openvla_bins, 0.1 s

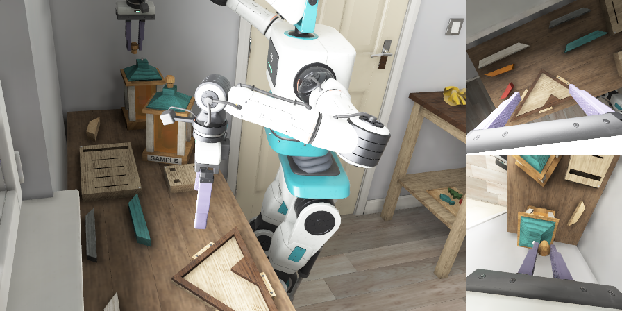R -365 -404 1654, -18 71 68, -93 11 -36, 30. L -72 104 981, -13 86 49, -7 -50 86, 128. Base. Camera 816, 8 -87 -49

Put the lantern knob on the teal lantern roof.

133 123 134 128 129 128 0 128 128 128 128 128 128 255 128 128 128
